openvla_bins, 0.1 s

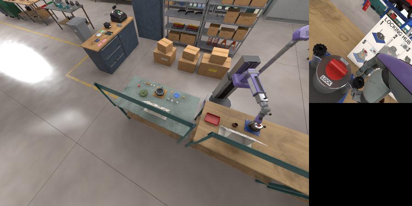R 1370 271 1409, 9 46 89, -38 83 -39, 32, tips 15 24 122, 24 71 123, 7 71 123, -8 32 76, -18 32 67. Base. Camera 1626, -9 -47 -88

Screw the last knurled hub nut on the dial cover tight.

128 128 128 125 107 91 87 128 128 128 128 128 128 128 128 128 128 128 128 128 128 128 128 128 128
